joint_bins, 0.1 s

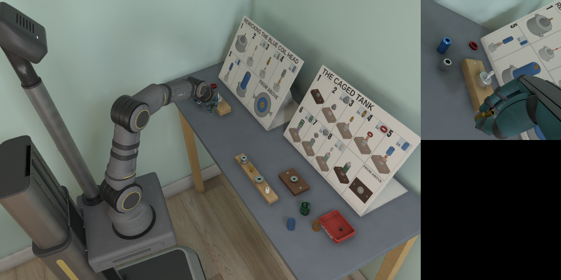R joints -27 19 11 98 0 26 -6, 459 325 890, 0 0 -100, 74 67 0, 5, tips 13 29 105, 20 48 105, 6 45 106. Torso joints 434. Base. Camera 192 -771 1852, 15 69 -71, 94 -32 -10

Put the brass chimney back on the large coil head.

123 141 126 108 124 134 133 0 128 128 128 128 128 128 128 128 128 128 128 128 128
